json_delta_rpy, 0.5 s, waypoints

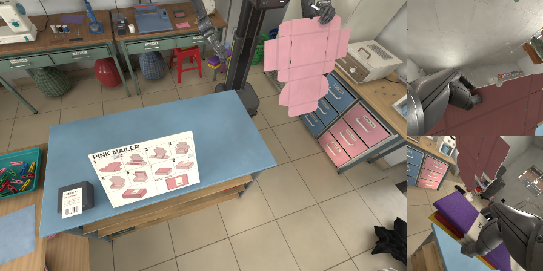R 427 -444 1061, 11 8 -99, 81 57 13, 51, tips 13 4 104, 18 68 106, 4 68 105, -10 68 102, -23 70 92. L 505 51 1290, 61 -67 -42, -57 0 -82, 0, tips 13 -32 104, 18 -43 106, 3 -40 105, -10 -37 102, -23 -40 91. Base. Camera 1352 -839 1777, -51 19 -84, 26 96 6

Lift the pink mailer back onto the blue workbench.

{"right": {"position": {"x": 0.1, "y": 0.1, "z": 0.4}, "rotation": {"roll": -0.3, "pitch": 0.0, "yaw": 0.5}, "grip": 0.46, "thumb": {"thumb_x": 0.1, "thumb_y": 19.0, "thumb_z": -0.9}, "index": {"index_x": -0.3, "index_y": -10.1, "index_z": -1.3}, "middle": {"middle_x": -0.4, "middle_y": -4.0, "middle_z": -1.2}, "ring": {"ring_x": 0.2, "ring_y": -3.0, "ring_z": -0.2}}, "left": {"position": {"x": -0.4, "y": 0.4, "z": 0.3}, "rotation": {"roll": 0.0, "pitch": -0.2, "yaw": 0.0}, "thumb": {"thumb_x": -1.7, "thumb_y": -35.1, "thumb_z": -22.0}, "index": {"index_x": -3.5, "index_y": 26.9, "index_z": -16.0}, "middle": {"middle_x": 1.9, "middle_y": 8.9, "middle_z": -5.1}, "ring": {"ring_x": 1.1, "ring_y": 2.5, "ring_z": -1.0}, "little": {"little_x": -0.1, "little_y": 0.0, "little_z": 0.0}}, "base": {"forward": 15.7, "left": 14.4, "turn_left": -2.9}}
